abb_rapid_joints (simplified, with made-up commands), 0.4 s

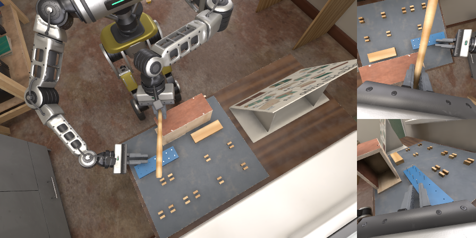R joints 49 45 -62 63 -43 50 -90, 573 -200 53, 37 83 -42, 91 -41 0, 12. L joints 91 7 -83 83 -106 85 48, 502 -62 212, 32 -13 -94, -46 -89 -3, 12. Torso joints 390. Base. Camera 754 -88 806, -33 11 -94, 47 88 -6
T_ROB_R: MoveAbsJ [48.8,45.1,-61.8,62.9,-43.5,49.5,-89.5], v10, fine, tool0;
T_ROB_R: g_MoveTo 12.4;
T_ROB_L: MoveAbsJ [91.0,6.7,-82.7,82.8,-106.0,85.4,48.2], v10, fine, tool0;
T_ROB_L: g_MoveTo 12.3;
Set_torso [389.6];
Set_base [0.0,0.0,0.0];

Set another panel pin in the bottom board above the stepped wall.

T_ROB_R: MoveAbsJ [49.6,43.1,-62.5,61.5,-44.1,48.7,-89.1], v40, fine, tool0;
T_ROB_L: MoveAbsJ [91.0,6.8,-82.6,82.8,-105.9,85.5,48.2], v10, fine, tool0;
T_ROB_L: g_MoveTo 0.0;
Set_base [0.2,0.0,0.0];
